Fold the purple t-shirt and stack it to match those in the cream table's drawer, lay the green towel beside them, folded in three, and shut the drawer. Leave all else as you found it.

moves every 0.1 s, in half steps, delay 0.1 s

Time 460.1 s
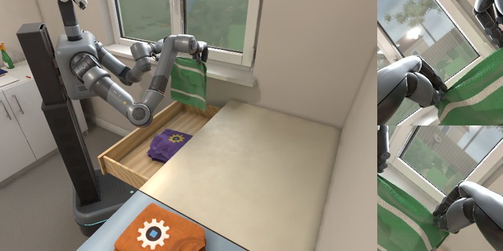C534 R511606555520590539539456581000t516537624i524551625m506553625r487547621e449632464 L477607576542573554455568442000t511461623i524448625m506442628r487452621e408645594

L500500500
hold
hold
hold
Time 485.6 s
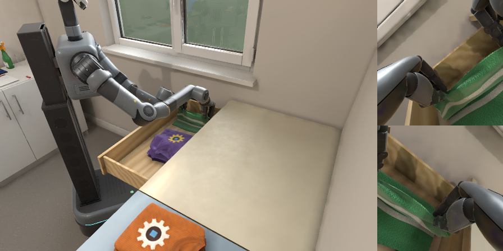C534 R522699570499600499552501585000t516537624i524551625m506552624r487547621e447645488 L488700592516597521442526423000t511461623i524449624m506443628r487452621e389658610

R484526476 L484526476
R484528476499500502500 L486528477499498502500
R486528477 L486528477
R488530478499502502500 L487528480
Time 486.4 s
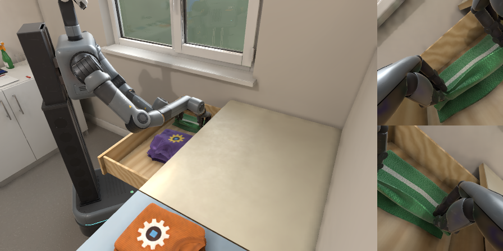C534 R516712561498600498553503585000t516537624i524551625m506552624r487547621e440650481 L482712582514597519443524422000t511461623i524449624m506443628r487452621e386660603

R493518488 L493518488
R495512492 L495512492
R499506494 L498506496
R499502497
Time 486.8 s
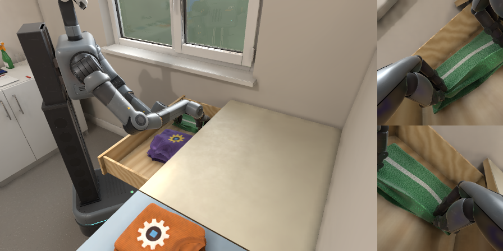C534 R515716558498600497553503585000t516537624i524551625m506552624r487547621e438651479 L480717579514597519442524422000t511461623i524449624m506443628r487452621e386661601

hold
hold
R498498499i498475487m500488494r500501500 L498500499500498500500t511461479m500519490
R498498496t505528487i499485493m500495497r499506500 L498500496t509472487i499511494m500512493r500495500
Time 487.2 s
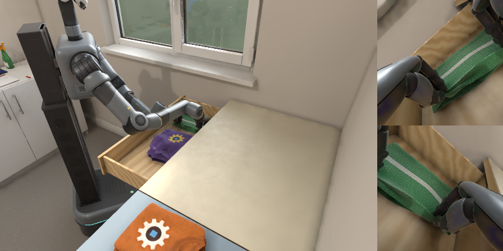C534 R514716558498600497553503585000t516537624i524551625m506552624r487547621e438651479 L480717579514597519443524422000t511461623i524449624m506443628r487452621e386661601

R497500493t502505497i500504499m500508500r499513501 L496500495t507496497i501494499m500496497r499487500
R497500493t501488500i502517501m500513500r498521500 L496500495t506514500i502482500m500485499r498479500
R496500495t501484500i502519499m500515500 L497500493t506517500i502481500m500486498
R496500495t501482500i502518498m500514500 L497498493t504519501i502483500m500489498r499489500
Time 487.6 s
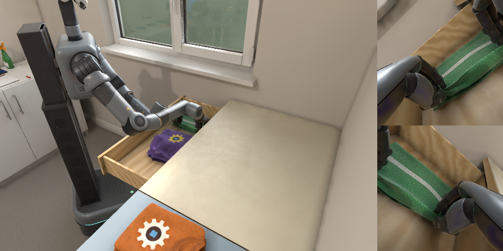C534 R514716556498600497553503585011t517534623i525561625m506562624r486563622e438651478 L479717578514597519443524421013t516466623i525438624m506434626r486437621e386661600

R496500495t500492500i501507499m500507500r500505500 L496498495t501508501i501494501m500497499
R496498495t500499500i500501500 L496498495t500502501m500501500
R498498496 L497500493t499498500r500499500
R498500496 L497500493i500502500m500501500
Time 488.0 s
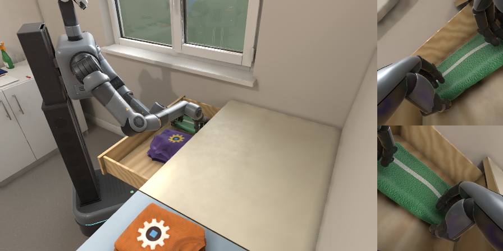C534 R513716555498600497553503585033t517522623i526572624m506571624r485571621e437651476 L479716577514597519443524421034t517479624i526428625m506429625r485430621e385661600

R496500495 L496500495
R496498495 L496498495
hold
hold
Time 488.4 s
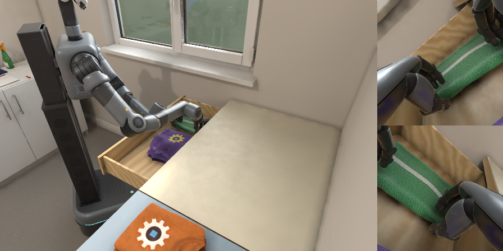C534 R512716554498600497553503585032t517523623i526571624m506571624r485571621e436651475 L478716575514597519443524421031t517477623i526429625m506429625r485429621e385661599

hold
R500480500 L500484500
R500458500 L500462500
R499436497 L499442502e504500517
R496422495500502500500 L500430504500502500500
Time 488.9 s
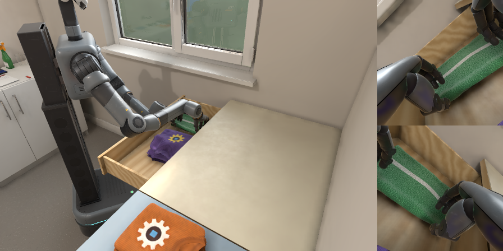C534 R512711554498600497553503585032t517523623i526571624m506571624r485571621e437650474 L478712575514597519443524421031t517477623i526429625m506429625r485429621e385661600

R494418494500504500500 L500426504502512501500
R494416491503504499500 L500424504502520501500
R491416487503506499500 L497428508500522500500
R491420485501506498500 L496432510501524498500
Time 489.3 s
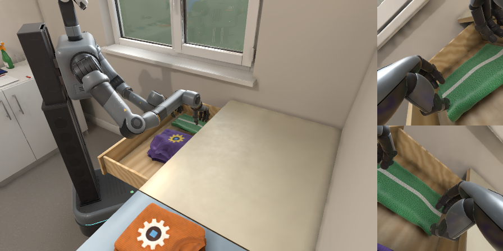C534 R511694553499600498555502583031t517523623i526571624m506571624r485571621e437648468 L478696576516597518437524426031t517477623i526429625m506429625r485429621e384661606

R492428476501506498500 L489440510501524498500e491496544
R492438464503508499500 L482452510501522498500
R493448448503514499500 L474462507501524498500
R493458436501518498500 L467472507502524497500
